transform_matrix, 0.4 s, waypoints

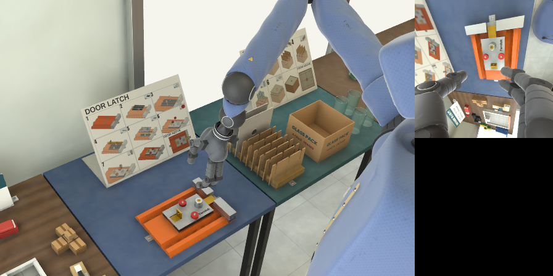R 623 -114 219, 33 7 -94, -83 50 -25, 71, tips 0 -48 176, 15 45 178, -15 46 178. Base. Camera 73 862 1283, 37 -68 -64, -85 -52 7
matrix: -0.450 -0.831 0.328 0.623 -0.864 0.498 0.074 -0.114 -0.224 -0.250 -0.942 0.219; gripper: 0.071; thumb: 0.000 -0.048 0.176; index: 0.015 0.045 0.178; middle: -0.015 0.046 0.178
base: 0.000 0.000 0.000

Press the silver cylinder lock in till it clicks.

done
